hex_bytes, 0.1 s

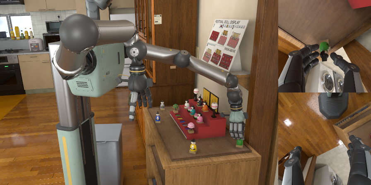R -15 358 900, 0 100 0, 36 0 93, 126, tips 0 -75 145, 23 74 147, 0 74 147, -23 74 147. L 528 650 1203, 16 98 -13, 67 -2 74, 30, tips 0 25 145, 23 -24 147, 0 -23 147, -23 -23 147. Base. Camera 727, -1 30 95, 100 4 0

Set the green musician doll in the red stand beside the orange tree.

8008008008008008000008008008008008008008008008008008008008027FE813800800800D5A8007E5800800817800800817800800823800800800800
